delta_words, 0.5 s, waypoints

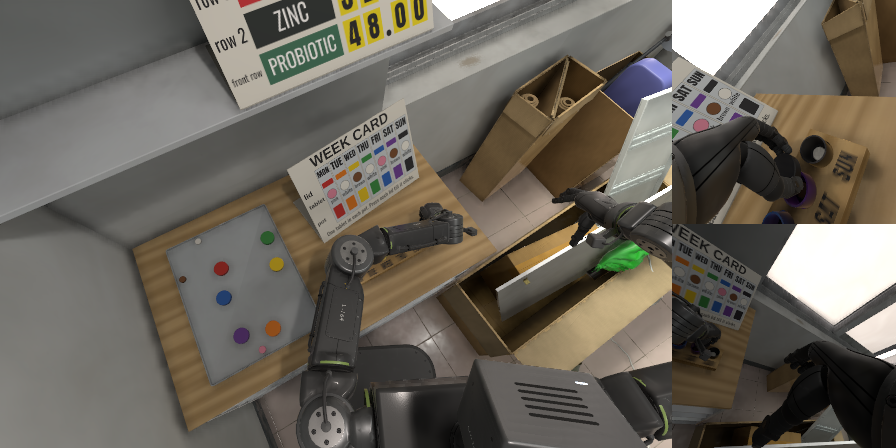R 474 638 273, 0 100 0, -5 0 100, 81, tips 13 -10 103, 18 89 104, 3 90 105, -11 90 102, -24 88 86. L 276 938 402, -1 100 -1, 3 -1 -100, 33, tips 13 -17 104, 20 -59 105, 6 -65 105, -9 -36 47, -18 -35 43. Base. Camera 1009, -2 92 39, 100 3 0

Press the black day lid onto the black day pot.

R left 1 tipaway 0t500500500i500500500 L right 34 down 2 away 11 tipaway 1 cw 1 close 14t499487498i499501499m500512496r500500500l500500500 B500500500
